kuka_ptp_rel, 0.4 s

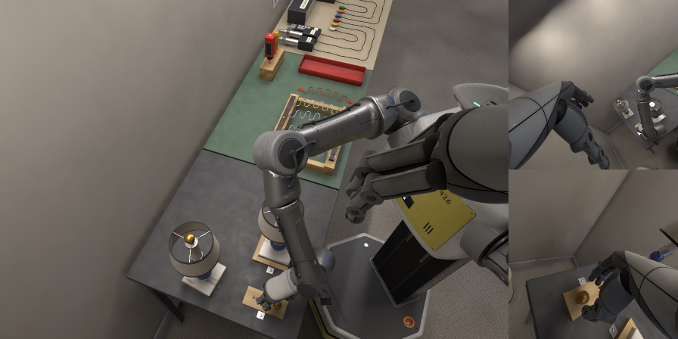R joints 105 14 -117 100 -124 61 -50, 527 46 835, 0 0 -100, 100 -6 0, 49, tips 13 18 134, 25 83 136, 7 83 135, -10 44 72. L joints 143 56 -62 50 119 -114 6, 484 205 1665, 0 0 -100, -70 71 0, 104, tips 9 10 133, 25 -112 135, 6 -113 135, -11 -113 131. Torso joints 731. Base. Camera 666 278 1915, -17 -55 -82, -95 32 -1

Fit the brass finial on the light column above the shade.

R: PTP_REL {A1 -4.03, A2 -1.00, A3 0.11, A4 -2.02, A5 -3.07, A6 1.15, A7 0.07}
R: GRIP(18.4)
R: SET_thumb({thumb_x 3.0, thumb_y 13.0, thumb_z 0.1})
R: SET_index({index_x 0.0, index_y -14.0, index_z 0.1})
R: SET_middle({middle_x 0.0, middle_y -14.5, middle_z 0.0})
L: PTP_REL {A1 0.21, A2 -0.19, A3 -0.01, A4 -0.41, A5 -0.10, A6 -0.18, A7 -0.12}
SET_torso({t1 -1.0})
